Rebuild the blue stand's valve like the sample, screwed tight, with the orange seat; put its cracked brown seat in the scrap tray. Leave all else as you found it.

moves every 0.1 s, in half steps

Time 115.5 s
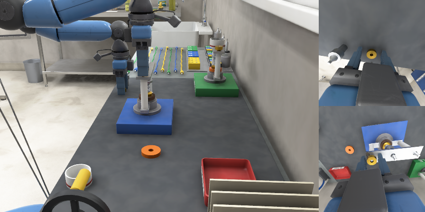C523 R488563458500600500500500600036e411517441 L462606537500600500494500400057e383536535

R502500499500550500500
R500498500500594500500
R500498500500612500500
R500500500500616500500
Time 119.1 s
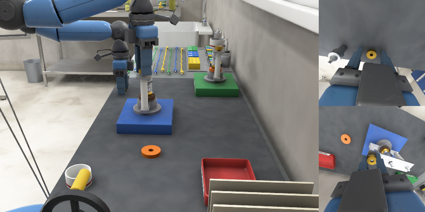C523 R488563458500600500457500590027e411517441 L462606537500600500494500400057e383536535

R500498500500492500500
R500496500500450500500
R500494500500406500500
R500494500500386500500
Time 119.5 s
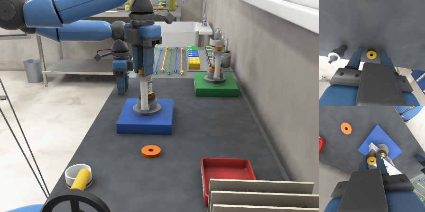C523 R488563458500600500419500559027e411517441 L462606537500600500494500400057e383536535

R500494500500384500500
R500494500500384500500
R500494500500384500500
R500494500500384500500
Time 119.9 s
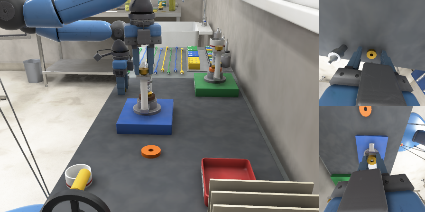C523 R488563458500600500403500474027e411517441 L462606537500600500494500400057e383536535

R500494500500384500500
R500494500500384500500
R500494500500384500500
R500494500500384500500
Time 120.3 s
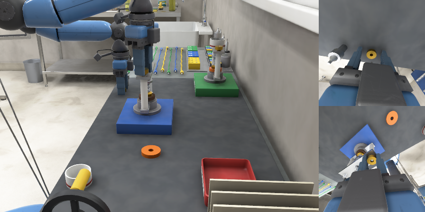C523 R488563458500600500460500408027e411517441 L462606537500600500494500400057e383536535

R500494500500384500500
R500494500500382500500
R500494500500384500500
R500494500500384500500
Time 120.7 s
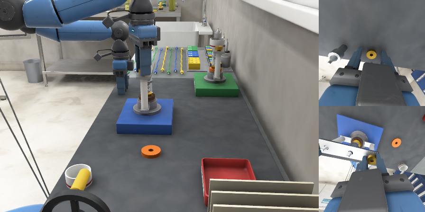C523 R488563458500600500547500412027e411517441 L462606537500600500494500400057e383536535

R500494500500384500500
R500494500500384500500
R500494500500384500500
R500494500500384500500
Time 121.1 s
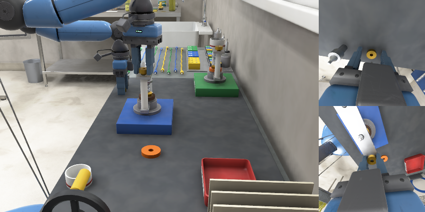C523 R488563458500600500598500481027e411517441 L462606537500600500494500400057e383536535

R500494500500384500500
R500494500500384500500
R500494500500384500500
R498494501500382500500
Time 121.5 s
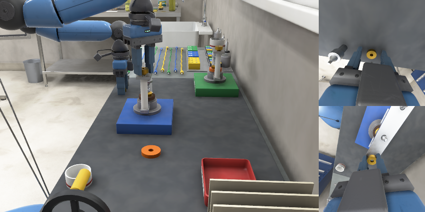C523 R488563458500600500576500565027e411517441 L462606537500600500494500400057e383536535

R498494501500384500500
R498494501500384500500
R498494501500392500500
R498494501500434500500
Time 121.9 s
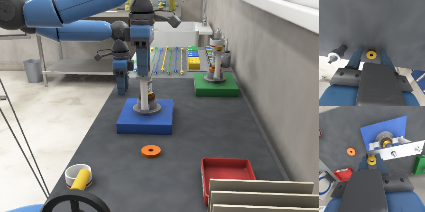C523 R488563458500600500505500600027e411517441 L462606537500600500494500400057e383536535

R500494500500476500500
hold
hold
R498498501
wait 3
R498498501500500500510
hold
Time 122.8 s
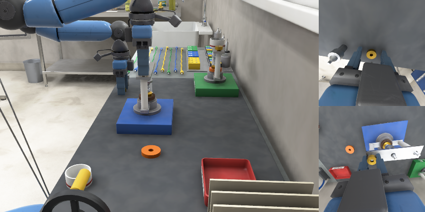C523 R488563458500600500500500600027e411517441 L462606537500600500494500400057e383536535

hold
hold
R500500500500504500500
R499500498500538500500
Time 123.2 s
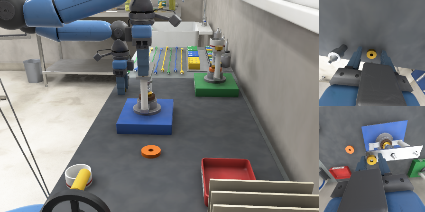C523 R488563459500600500501500600037e411517441 L462606537500600500494500400057e383536535

R499500498500582500500
R499500498500604500500
R500500500500610500500
R498500501500612500500
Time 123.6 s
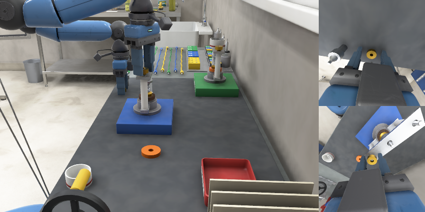C523 R488563458500600500567500574037e411517441 L462606537500600500494500400057e383536535

R498498501500614500500
R500498500500614500500
R500500500500612500500
R500500500500612500500
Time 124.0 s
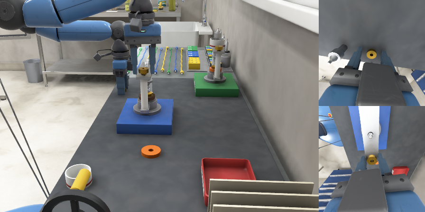C523 R488563458500600500600500496037e411517441 L462606537500600500494500400057e383536535

R500500500500614500500
R500498500500614500500
R498498501500612500500
R498498501500612500500
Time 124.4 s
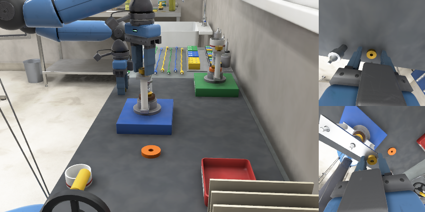C523 R488563458500600500561500421037e411517441 L462606537500600500494500400057e383536535

R499500498500612500500
R499500498500614500500
R500500500500612500500
R500500500500578500500
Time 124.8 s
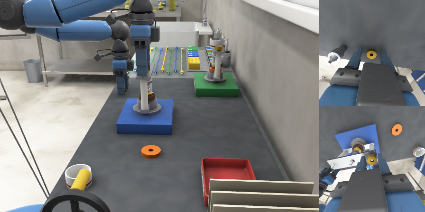C523 R488563458500600499479499402037e411517441 L462606537500600500494500400057e383536535

R500498500502532499500
hold
R500500500500500500500
hold
R500498500500500500485
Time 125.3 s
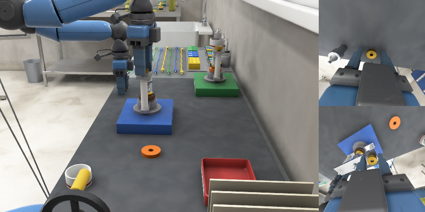C523 R488563458500600500465500406037e411517441 L462606537500600500494500400057e383536535

hold
hold
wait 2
R498500501
R498500501500498500500
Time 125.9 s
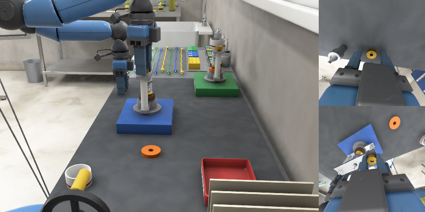C523 R488563458500600500465500406027e411517441 L462606537500600500494500400057e383536535

R498498501500464500500
R498496501500418500490
R498496501500394500500
R498494501500388500500
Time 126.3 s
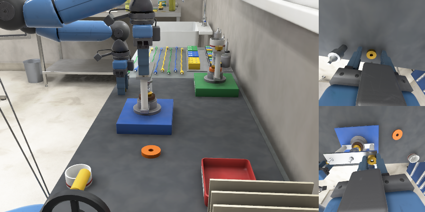C523 R488563458500600500517500401027e411517441 L462606537500600500494500400057e383536535

R498494501500388500500
R500494500500388500500
R500494500500386500500
R500496500500386500500
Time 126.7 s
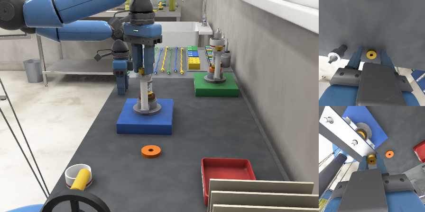C523 R488562458500600500586500450027e411517441 L462606537500600500494500400057e383536535

R499496498500388500500
R499498498500388500500
R498500501500388500500
R498500501500388500500
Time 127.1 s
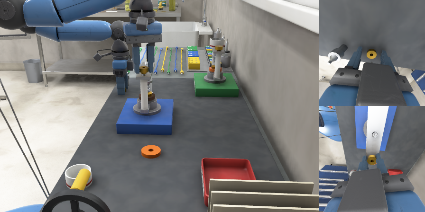C523 R488562458500600500594500533027e411517441 L462606537500600500494500400057e383536535

R500500500500420500500
R500498500500468500500
hold
hold
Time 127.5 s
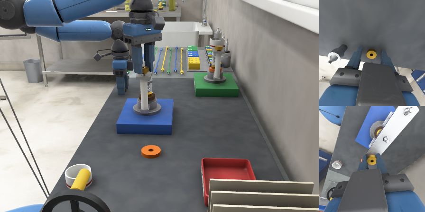C523 R488562458500600500576500564027e411517441 L462606537500600500494500400057e383536535

R499478498500502500500 L502472499500502500500
R495460496500506500500 L503444493500506500500
R488466484500520500500 L509434476500518500500
R477482469499536498500 L516432456500532500500
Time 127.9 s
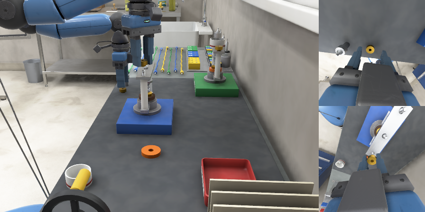C523 R487556457500600500581500559027e411517440 L463596535500600500487500401057e383536535

R465494453503556493500 L524432439500544500500
R457500439505576488500 L528434430500552500500
R453508433506586490500 L531432426501556502500
R452516431506588494500 L531432426501556502500
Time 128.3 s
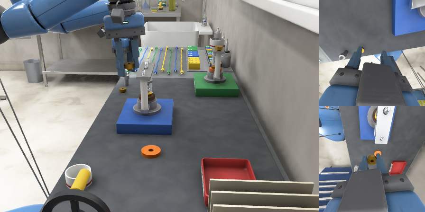C523 R478556444508600501599492508027e399526434 L469581520500600501450501413057e391533531

R452526435504588500500 L531434426498556501500
R454536441504590507500 L532436428498556501500
R456548445503590512500 L532436428500556500500
R457556447502590515500 L532440425500556500500
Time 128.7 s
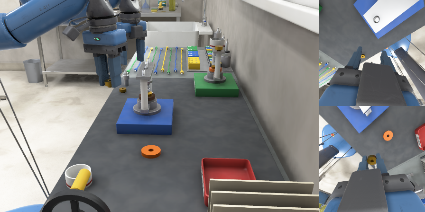C523 R468564431504600500582497443027e390531428 L476566504500600500418500443057e402528524

R459560447501590509500 L534448420500556500500
R462564448501590502500 L535458414498558501500
R461572451500586500500 L534472412498558501500
R465578456500578500500 L533482418499552498500
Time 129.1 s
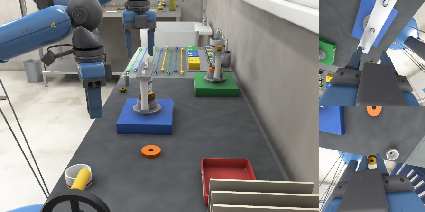C523 R459579419500600500527500404027e380535425 L484557485499600500401499484057e413519514

R473586467500560500500 L527492435499540498500
R483592480500538500500 L518498457499526498500
R492584491499520498500 L510500478499514498500
R497568499
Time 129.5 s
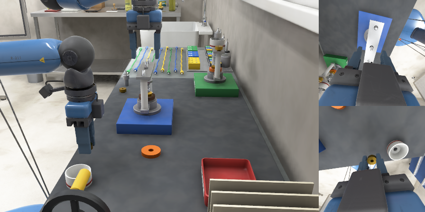C523 R455599414500600500494500400027e376536424 L489556474500600500400500507057e418513508

R500544500
R500524500
R498510501500500500500
hold
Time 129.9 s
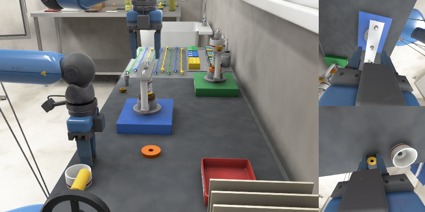C523 R455606414500600500493500400027e376536424 L489556474500600500400500507057e418513508

hold
hold
hold
R498502501500500500523 L500524500
L500546500
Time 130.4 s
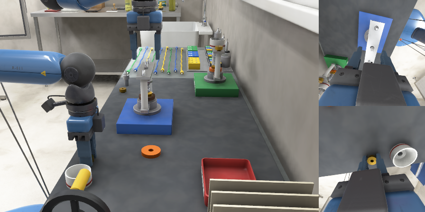C523 R455606414500600500493500400027e376536424 L489558474500600500400500507057e417513508

L498544501
L500532500
R500500500 L500518500
hold
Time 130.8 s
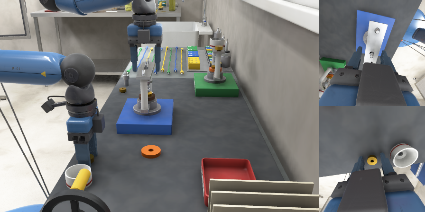C523 R455606414500600500493500400050e376536424 L489566474500600500400500507057e416514508

hold
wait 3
L500500500500500500478
hold
hold
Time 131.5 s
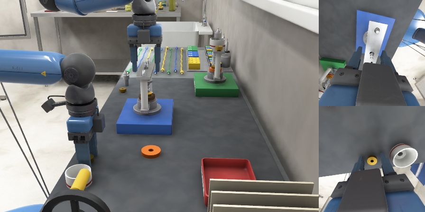C523 R455606414500600500493500400050e376536424 L489566474500600500400500507057e416514508

hold
hold
hold
L500500500500500500492
hold
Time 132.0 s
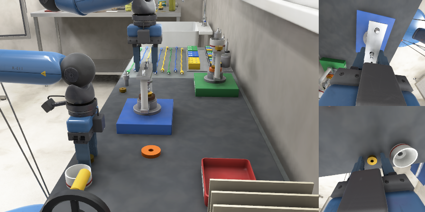C523 R455606414500600500493500400050e376536424 L489566474500600500400500507040e416514508

R501486502 L500486500
R502460503 L500460500
R507442516 L499444503
R517438536 L498444508
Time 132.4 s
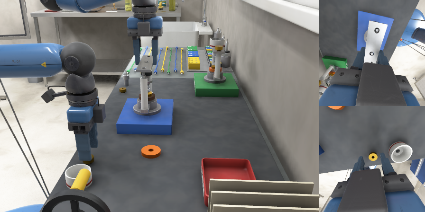C523 R456598415500600500493500400050e376536425 L489559474500600500400500507040e417513508

R529436553 L494460522
R536434565 L494478541
R539432570 L491494563
R539432570 L488498586499500498500
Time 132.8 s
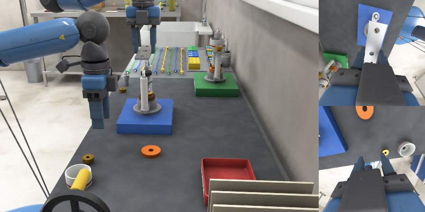C523 R463584429500600500493500400050e383534428 L487554483500600500400500507040e416516512

R537432571 L486498597499500494500
R536432569 L486498597498500489500
R536432569 L484508595499500491500
R539434570 L483522594502500499500
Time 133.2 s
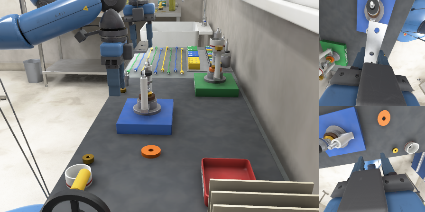C523 R472569444500600500493500400050e395529433 L484555505506600498400507507040e408524523

R541442573 L485538588501500506500
R544452578 L486556578502500511500
R548464581 L488572565503500510500
R546476582 L491580552
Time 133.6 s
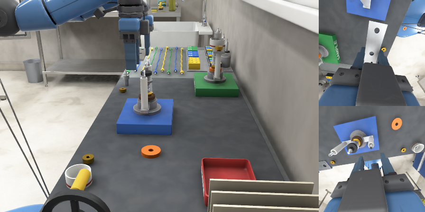C523 R482558462500600500493500400050e407520442 L481568522500600500400500507040e404527530

R538486573 L490584546
R527494554 L491584543
R516498530 L492586537
L494590529
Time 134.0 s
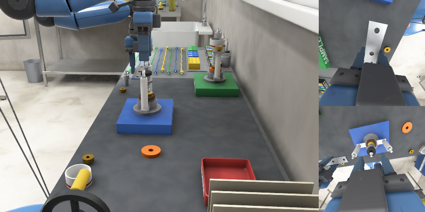C523 R489556474500600500493500400050e414512449 L480588532500600500400500507040e400530534

L495584519
L498568508
R499500498 L501548502
L500528500
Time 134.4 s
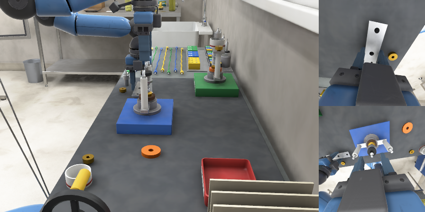C523 R489556474500600500493500400050e414512448 L479604535500600500400500507040e401529535

L499512498
L499502498
hold
hold
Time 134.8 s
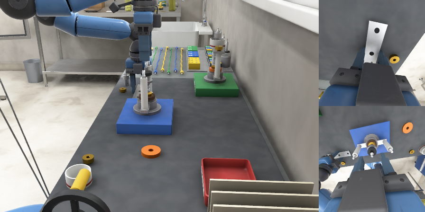C523 R489556474500600500493500400050e414512448 L479606535500600500400500507040e401529535

hold
hold
hold
L499498498
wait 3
R500516500 L499500498500500500517
R500536500
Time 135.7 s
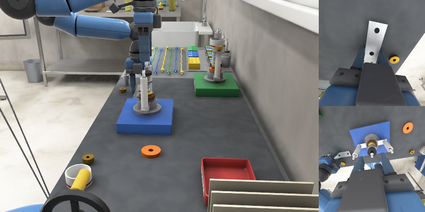C523 R489558474500600500493500400050e414512448 L479606535500600500400500507040e401529535

R500544500
R500542500
R500534500
R500524500
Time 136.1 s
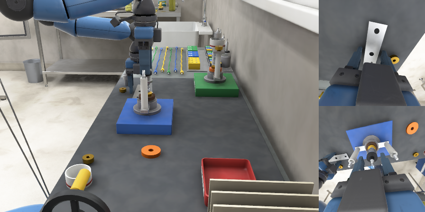C523 R489567474500600500493500400050e413513448 L479606534500600500400500507057e401529535

hold
hold
hold
R499500498
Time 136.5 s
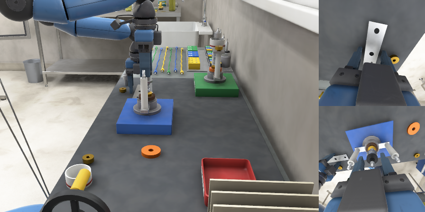C523 R489568474500600500493500400050e413513448 L479606535500600500400500507057e401529535

hold
hold
R500498500500500500478
hold
hold
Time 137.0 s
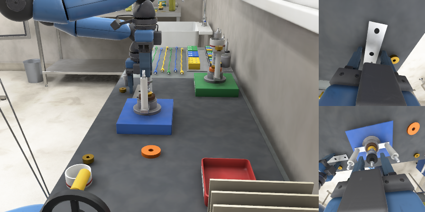C523 R489568474500600500493500400041e413513448 L479606535500600500400500507057e401529535

R498500501
hold
R500500500500500500492
R500486500 L500486500500498500500
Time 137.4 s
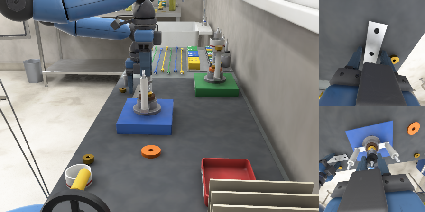C523 R489568474500600500493500400032e413513448 L479606535500600500400500506057e401529535

R500462500 L501462497500496500500
R499444498 L502444485500488500500
R498440497 L503436466500474500500
R495452487 L506434448500460500500
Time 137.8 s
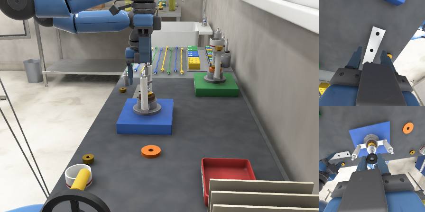C523 R489556474500600500493500400032e414513448 L480593529501600500400501491057e400530534

R489472474 L509432437499450503500
R481490453 L511430433499446503500
R473500430 L511430433500444500500
R469512416 L509432432500444500500
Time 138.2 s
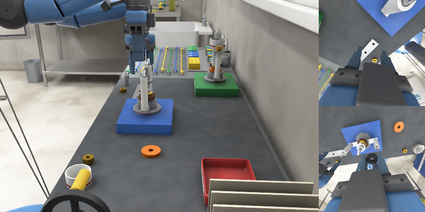C523 R484555461500600500493500400032e410517443 L482578515500600500413500451057e403528528

R466526415 L510430431500444500500
R466542420 L510432431498444501500
R470558427 L509434429498444501500
R477570437 L512442426500442500500
